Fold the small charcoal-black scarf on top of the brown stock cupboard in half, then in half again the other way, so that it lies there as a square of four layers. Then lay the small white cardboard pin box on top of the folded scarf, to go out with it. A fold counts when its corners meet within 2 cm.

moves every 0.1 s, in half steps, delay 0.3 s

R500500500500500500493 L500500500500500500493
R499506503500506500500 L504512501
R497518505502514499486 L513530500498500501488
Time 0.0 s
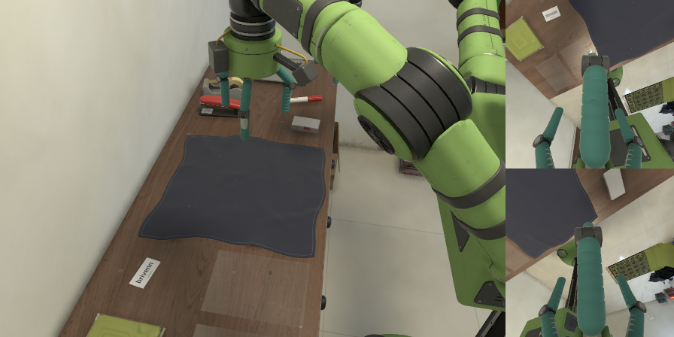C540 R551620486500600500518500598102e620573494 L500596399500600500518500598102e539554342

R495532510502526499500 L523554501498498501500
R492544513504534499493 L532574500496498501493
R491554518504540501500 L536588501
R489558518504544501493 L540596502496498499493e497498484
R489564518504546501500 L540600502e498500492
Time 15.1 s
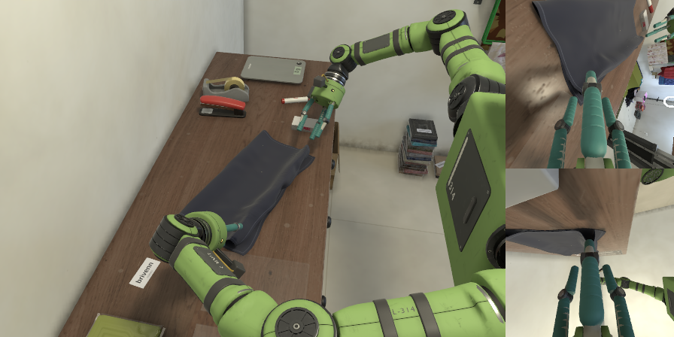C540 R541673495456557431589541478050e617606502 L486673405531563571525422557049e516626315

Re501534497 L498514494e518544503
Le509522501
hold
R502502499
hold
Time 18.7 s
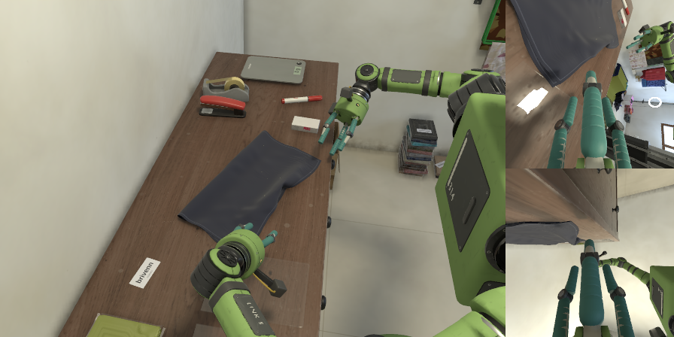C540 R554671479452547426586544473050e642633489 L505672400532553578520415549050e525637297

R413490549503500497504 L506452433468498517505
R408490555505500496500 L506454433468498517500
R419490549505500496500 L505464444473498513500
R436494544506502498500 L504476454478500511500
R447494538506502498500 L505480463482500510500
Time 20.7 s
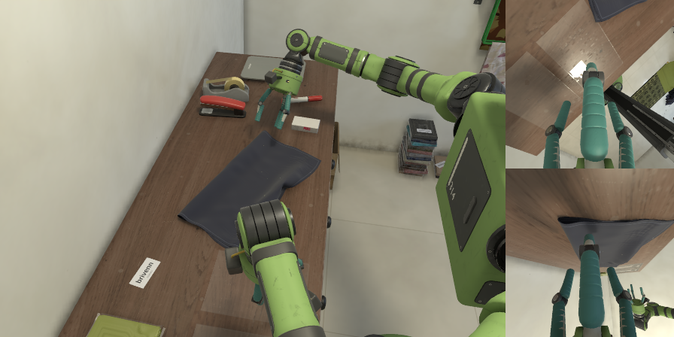C540 R515671504472584454596526489068e592629497 L508655364506594534537466587075e527609279

R523520493542500474500
R525520492542500474500
R527520491541500472500
R528520489540500474500
R526516489533500479500
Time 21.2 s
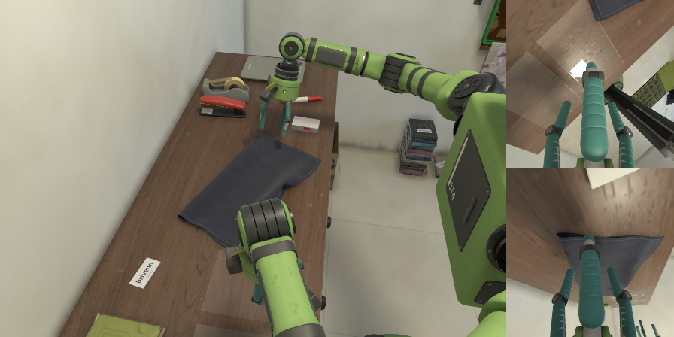C540 R518675503488598482599511495068e593628497 L508655364506594533537467587075e527609279

R520520491524500484500
R511532496
R506540498
R502540499
R497528499502500499500
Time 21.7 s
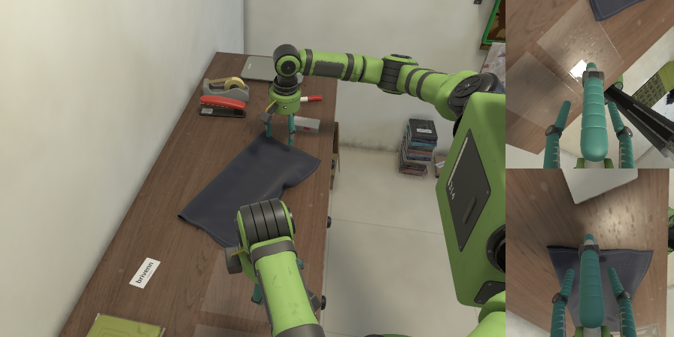C540 R523678501503600506600497495068e591629497 L508655364506594533537467587075e527610279

R493516498
R489504499504500499491
R487500500
R490498501503500497500
R494500500
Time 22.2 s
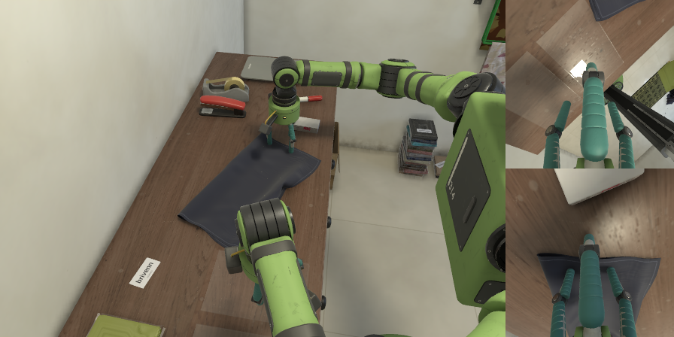C540 R523685501505600508600495495068e590631496 L508655364506594533537467587075e527610279

L500500500
hold
R498500501500500500490
R500500500500500500490
R500500500500500500490
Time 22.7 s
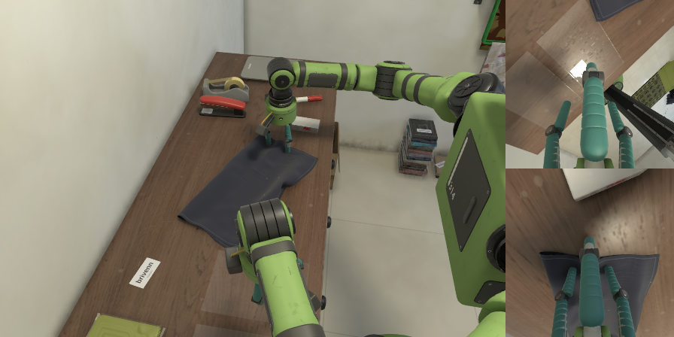C540 R522684501506599509600494495059e588631495 L508655364506594533537467587075e527610279

hold
R501500502
R501494502
R501484502
R500466500
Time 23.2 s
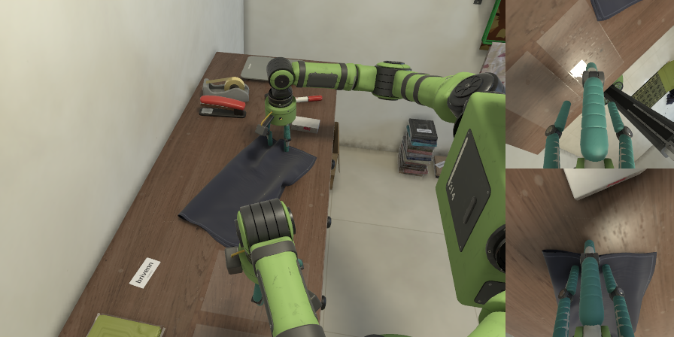C540 R521684501506599509600494495048e588631495 L508655364506594534537467587075e527610279

R500444500500500500503
R499420498
R500418500
R500442500
R500470500
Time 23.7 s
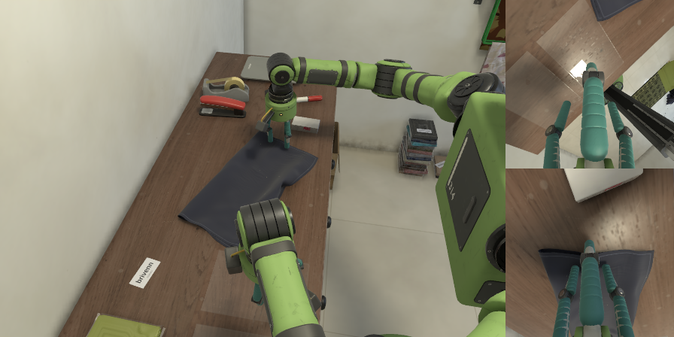C540 R522678501506599509600494495051e587629496 L508655364506594533537467587075e527610279

hold
hold
hold
hold
hold
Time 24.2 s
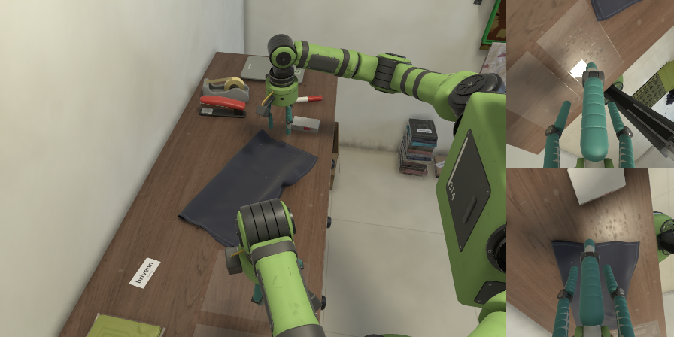C540 R521669501506599509600494495051e586627496 L508655364506594533537467587075e527610279

R493500485
R483496468e484494497
R468494439501498502500e470488493 Le499492496
R456492417499498503504e456484489
R445492396e441482481
R439492383e431482474
R435492376498498501500e422478466
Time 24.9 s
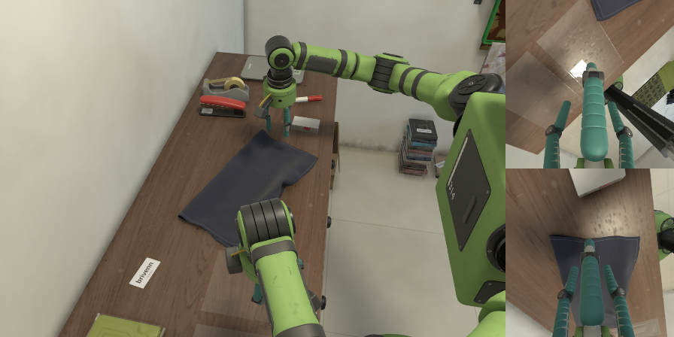C540 R518669495506599509600494496051e582626495 L508655364506594533537467587075e527609279

R434494374496498501503e418480459
R433496372e418478453
R435498372
R435500372497498503500
R433502372497498503504
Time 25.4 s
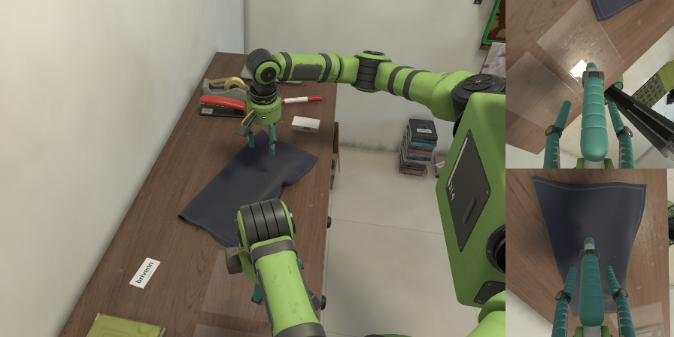C540 R506667472505600508600495497058e567622488 L508655364506594533537467587075e527609279

R433508372
R433510372
R435514372497498503500
R436516374497498503503e434498399
R441518382e443494401
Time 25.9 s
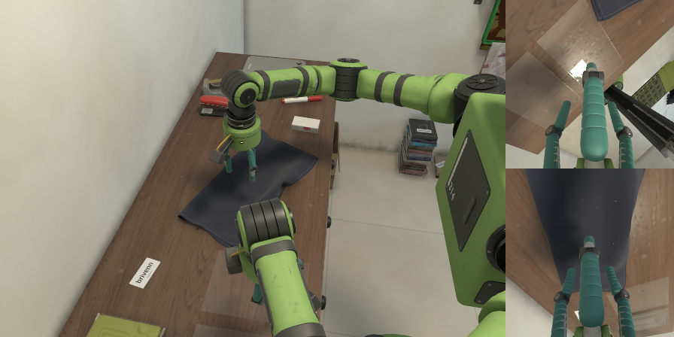C540 R493668446504600506600496498062e551622473 L508655364506594533537467587075e527609279

R445518396
R456516415
R467512437499498503500
R481508462
hold
